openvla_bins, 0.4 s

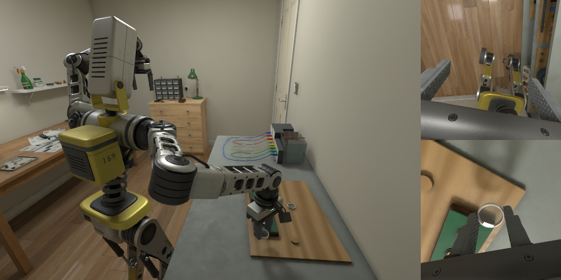R 171 296 644, 4 92 39, -82 25 -51, 36. L -359 -278 1061, 4 92 39, 88 15 -44, 110. Base. Camera 591, -4 -92 -39

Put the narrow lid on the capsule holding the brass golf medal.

149 99 173 126 89 111 59 128 128 128 128 128 128 255 128 128 128
